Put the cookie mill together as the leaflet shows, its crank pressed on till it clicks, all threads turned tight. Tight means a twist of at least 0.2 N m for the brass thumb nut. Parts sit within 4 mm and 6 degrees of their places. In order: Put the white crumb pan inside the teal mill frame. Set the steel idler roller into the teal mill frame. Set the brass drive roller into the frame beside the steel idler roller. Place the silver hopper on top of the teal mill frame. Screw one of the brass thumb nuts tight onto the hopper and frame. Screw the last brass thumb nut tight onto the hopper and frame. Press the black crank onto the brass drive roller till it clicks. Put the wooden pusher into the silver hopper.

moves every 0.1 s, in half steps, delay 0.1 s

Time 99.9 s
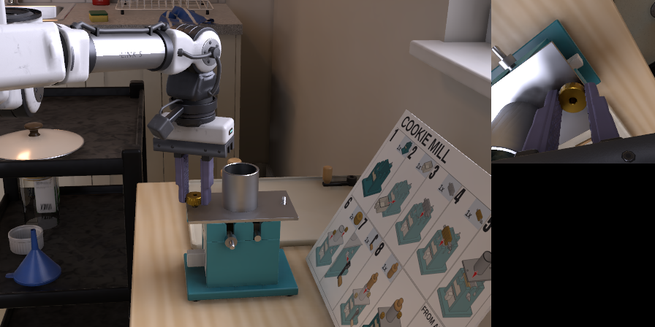C521 R482606484501600500406501534024e421540416

R496512498501610503500e504504502
R496512498501610503500
R496512498501610503500e501506498
R496512498501610503500e500510496
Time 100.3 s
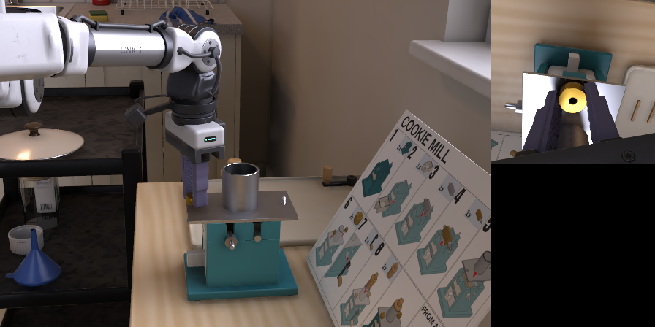C521 R482606484501600499461501592024e421537417

R496512498503610504500e502504501
R496512498503610504500e502514496
R496512498501612503500
R496512500501612503500e501504498
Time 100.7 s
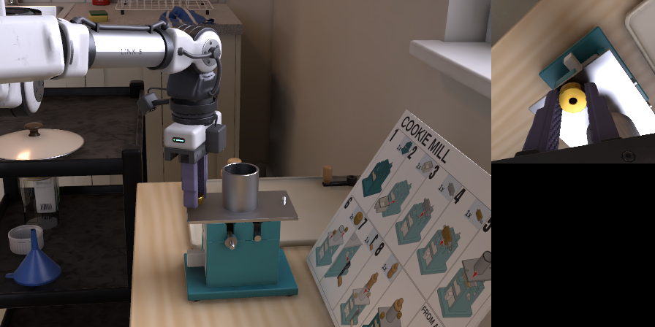C521 R482606484501600500539500592024e421537417

R496512500501610503500e501508498
R496512500501610503500
R497512501503610504500e501508498
R497512501503610504500e502508496
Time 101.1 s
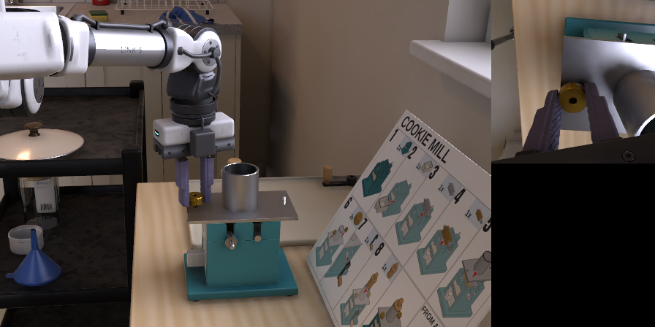C521 R482606484501600499594500534024e421536418

R497512501501602503510
R497512501501566503500
hold
hold
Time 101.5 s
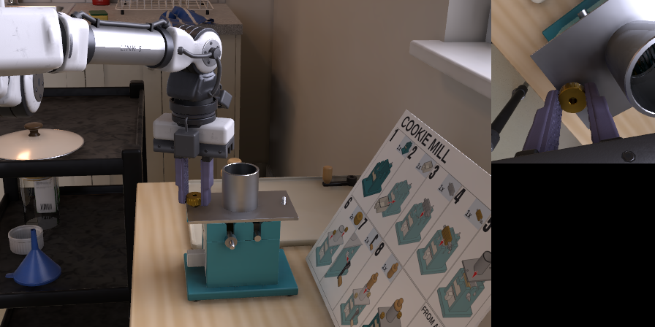C521 R482606484500600500597500476025e420535418

R500506500500500500500
hold
R500498500500494500500
R500500500500454500500
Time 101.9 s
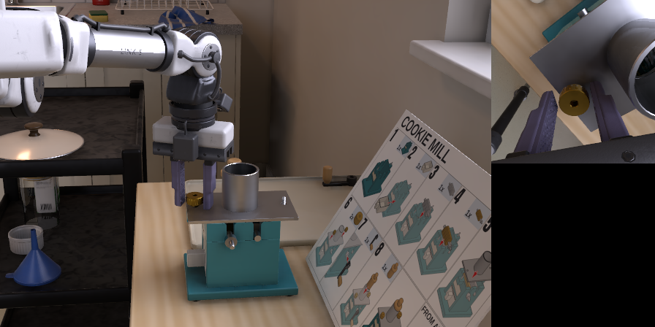C521 R481607484500600500597500476034e420535418

R500500500500412500500e506530492
R500500500500392500500
R500500500500388500500
R500500500501388498500e505538491
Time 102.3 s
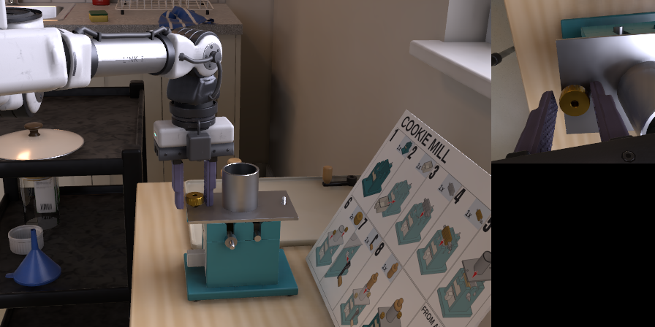C521 R481607484499600500592501539034e421541416

R500502500501388498500
R500502500500388500500e507532495
R500500500500388500500
R500498500500388500500
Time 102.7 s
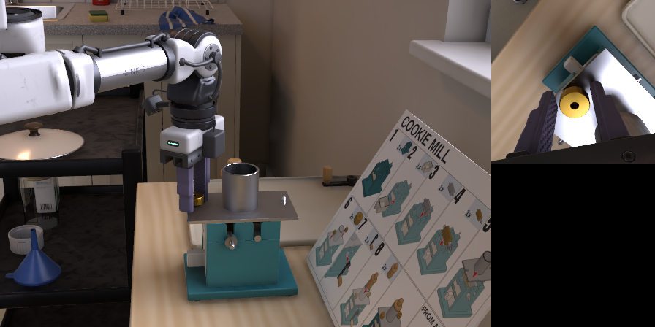C521 R481608484499600500533500594034e423549414

R500500500500386500500e510528498
R500502500499386497500
R500500500501388498500
R500500500500388500500e509526500
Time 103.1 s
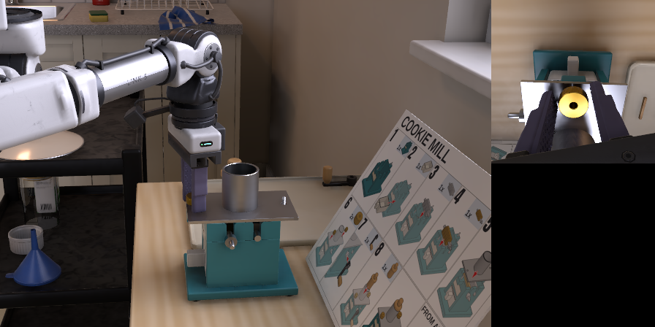C521 R481607484500600500451500587034e424556414

R500500500498388499500
R500500500498388499500
R500500500500388500500e504516500
R500500500501388498500e496484503
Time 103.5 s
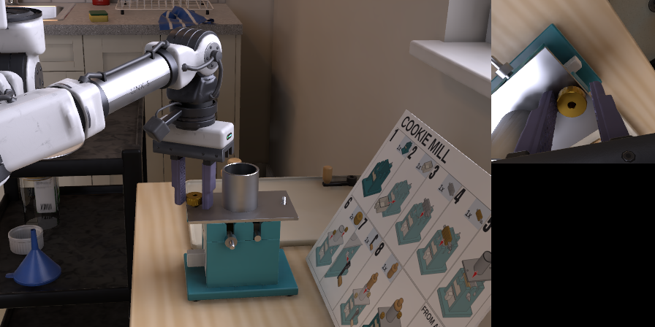C521 R481607484499600499403500522034e426563414

R500500500501388498500e494486499
R500498500500388500500
R500500500500388500500e504500502
R500500500501388498500e494488499
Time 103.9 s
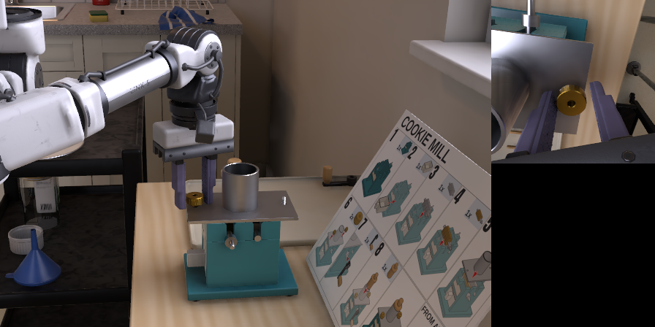C521 R481607484499600500418499443034e426562414

R500500500501388498500
R500500500500388500500e506518501
R500500500500388500500e496488498
R500500500501388498500e494484499
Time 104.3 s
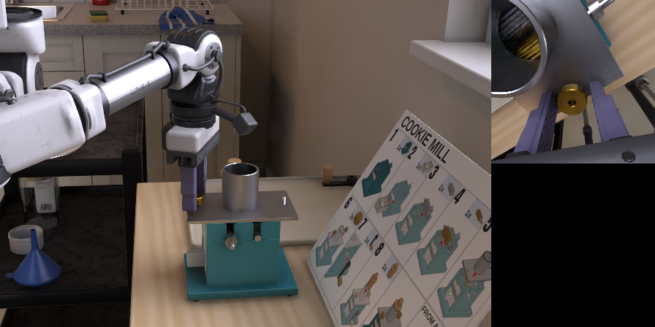C521 R481607484499600500487500401034e426563414

R500500500501394498500
R500500500500434500500
R500500500500476500500
hold
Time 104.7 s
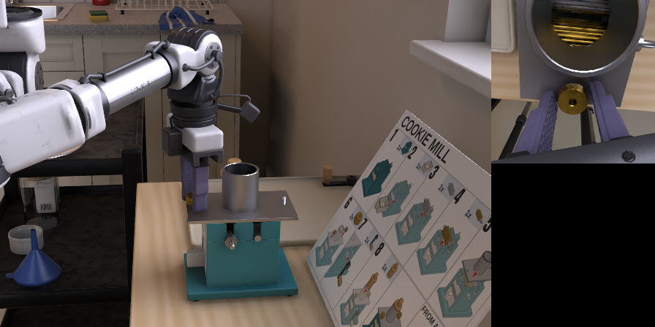C521 R481607484499600500546500411034e426563414

hold
R500500500500500500492
hold
hold
hold
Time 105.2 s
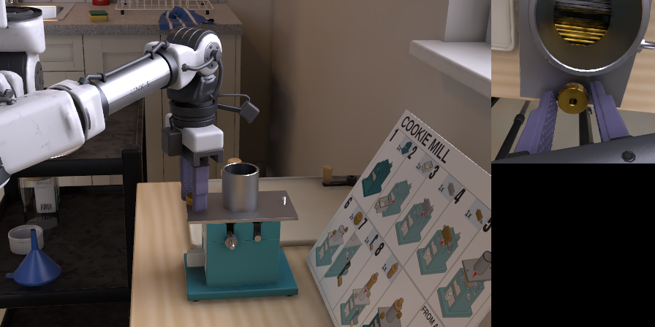C521 R481607484499600500547500412029e426563413

R500500500500500500492
hold
R500500500500508500500
R500500500500546500500e496482500
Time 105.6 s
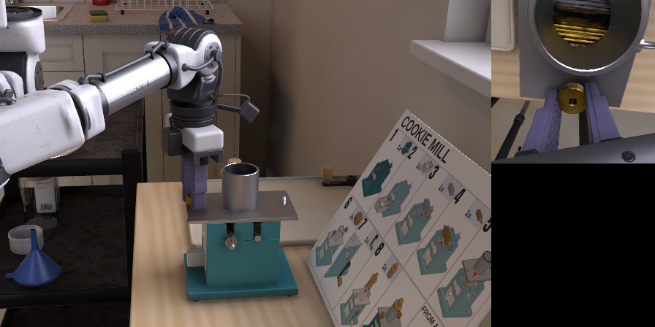C521 R481607484499600500546500411025e426563413

R500500500500588500492
R500500500499608502500e496466503
R500500500499612502500
R501500498500614500500e490466502
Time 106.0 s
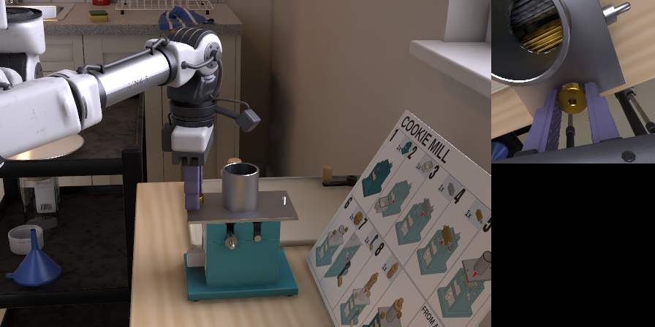C521 R481607484499600500484500401024e425559414

R501500498500612500500
R501500498499612502500e494464504
R499500497499612502500
R499500497499612502500e493464505
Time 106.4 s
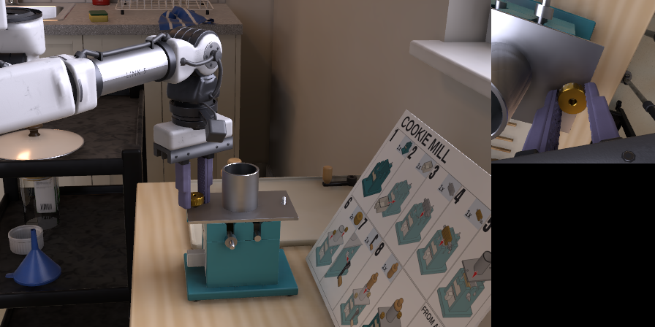C521 R481607484500600500416500445024e423552414

R499500497499612502500
R497500496499612502500e492460507
R497500496499612502500
R497500496500614504500e493458510
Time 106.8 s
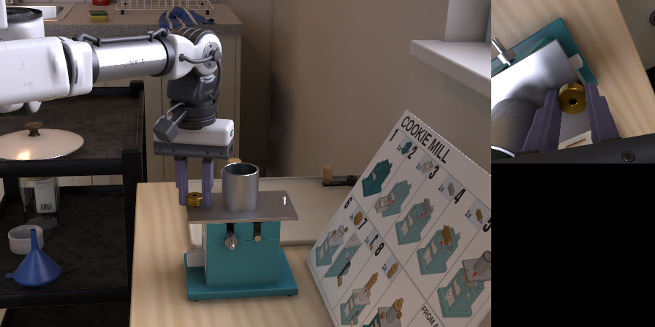C521 R482607484501600500403501525024e422544415

R497500496500614504500
R496500496499612502500e495480506
R495500497499612502500e497496501
R495498497501612503500
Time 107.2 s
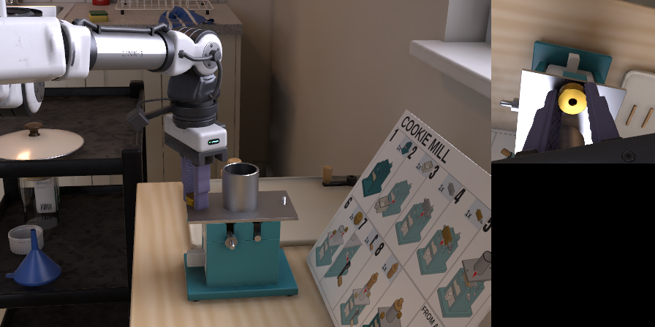C521 R482607484501600500454500589024e421537417

R495498497501612503500e498504499
R495498497501612503500
R494498499501612503500e501508498
R494498499501612503500
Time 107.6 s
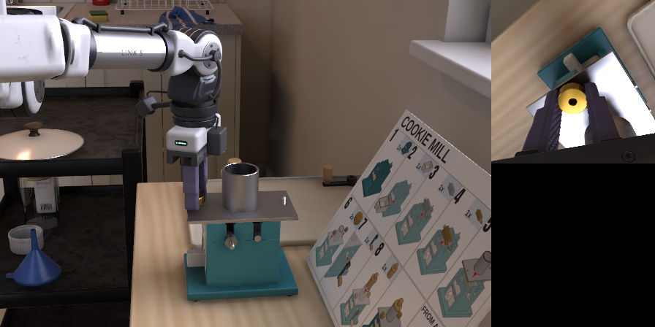C521 R482607484501600499535500594024e421537417

R496498500501612503500e499494502
R496498500501612503500e501506498
R496498500501612503500
R496498503501612503500e498484504
